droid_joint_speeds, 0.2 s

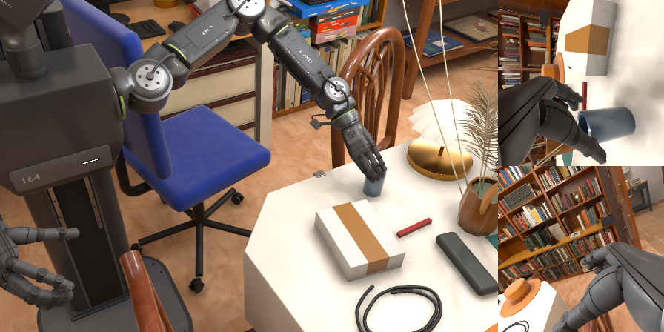R joints 67 47 -49 136 -139 65 -58, 480 -30 1087, 27 88 -39, 96 -27 6, 81, tips 13 -10 103, 18 89 104, 3 90 105, -11 90 102, -24 88 86. L joints 50 120 -88 98 -5 14 50, 310 665 848, 29 53 -79, -88 48 0, 72, tips 13 2 106, 18 -81 107, 3 -85 106, -10 -85 102, -24 -85 87. Torso joints 614. Camera 934 -1 1568, -68 36 -64, 47 88 0

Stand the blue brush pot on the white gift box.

[0.00, 0.01, 0.01, 0.01, 0.00, -0.01, 0.00, 0.00, 0.000, 0.000, 0.000, 0.000, 0.000, 0.000, 0.000, 0.000, 0.000, 0.000, 0.000, 0.000, 0.000, 0.000, 0.000, 0.13, -0.15, -0.13, -0.20, 0.03, 0.04, -0.09, 0.07, 0.000, 0.011, -0.001, -0.001, -0.012, -0.002, 0.000, 0.000, 0.000, 0.000, 0.000, 0.000, 0.000, 0.000, 0.000, 0.000]
